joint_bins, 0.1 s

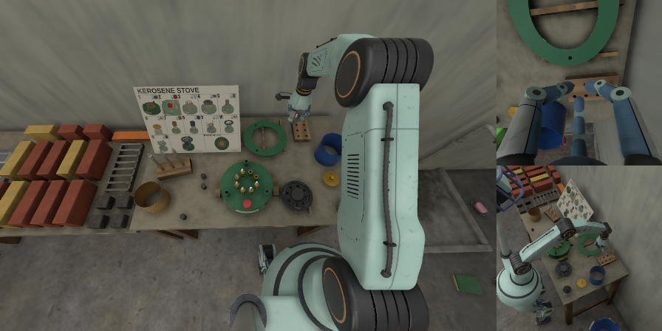R joints 0 46 74 1 53 33, 602 2 129, 0 1 -100, 83 -56 -1, 21, tips 0 -19 147, 16 9 146, -16 9 147. Torso joints 294. Base. Head 0 62. Camera 35 210 747, 46 0 -89, 0 -100 0

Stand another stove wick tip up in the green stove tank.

133 141 105 129 138 122 39 128 128 128 128 128 128 128 128 128 128 128 128 128 128 128
